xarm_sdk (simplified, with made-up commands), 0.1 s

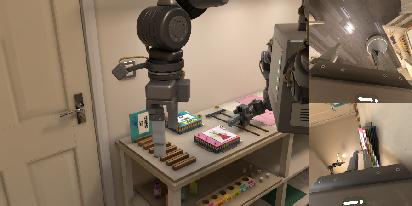R 270 -436 861, 64 76 -14, -10 -10 -99, 16. L 383 501 1247, 0 0 -100, 0 -100 0, 110. Base. Camera 258 1029 1521, 25 -90 -35, -97 -25 -4
right.set_servo_cartesian([270.1, -436.0, 860.6, -97.9, 0.6, -40.3])
right.set_gripper_position(123)
left.set_servo_cartesian([383.4, 501.0, 1247.5, -180.0, 0.0, 0.0])
left.set_gripper_position(850)
base.move(0.0, 0.0, 0.0)

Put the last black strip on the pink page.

right.set_servo_cartesian([270.0, -455.5, 870.9, -101.1, 3.3, -43.8])
left.set_servo_cartesian([383.6, 501.3, 1247.1, -180.0, 0.0, 0.0])
base.move(-0.3, 0.0, 0.0)
